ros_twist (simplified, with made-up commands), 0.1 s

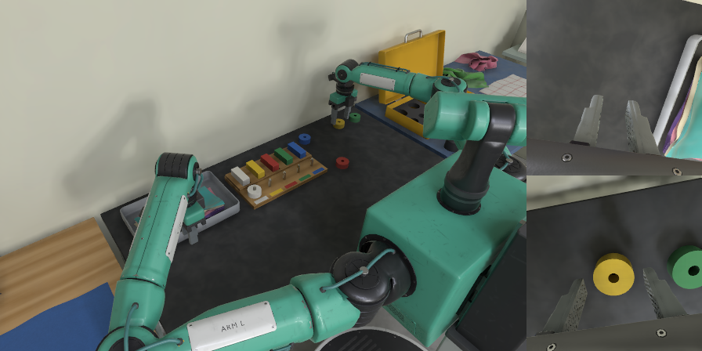R 743 -431 887, 0 0 -100, -1 -100 0, 63. L 460 399 1015, 1 0 -100, 100 -1 1, 26. Base. Camera -149 629 1748, 60 -45 -65, -60 -80 0

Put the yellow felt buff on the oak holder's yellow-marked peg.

right_twist: {linear: {x: -0.001, y: -0.004, z: -0.060}, angular: {x: 0.00, y: 0.00, z: 0.00}}
right_gripper: {position: 0.063}
left_twist: {linear: {x: 0.000, y: 0.000, z: 0.000}, angular: {x: 0.00, y: 0.00, z: 0.00}}
left_gripper: {position: 0.026}
cmd_vel: {linear: {x: 0.000, y: 0.000}, angular: {z: 0.00}}
